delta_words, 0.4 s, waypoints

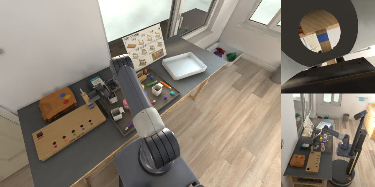R -339 670 455, -78 9 -62, 63 0 -78, 38. Base. Camera 784, 0 80 60, 100 0 0

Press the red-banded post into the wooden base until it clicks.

R right 103 up 2 away 80 tipaway 11 ccw 3 tipright 7 open 5 B500500500
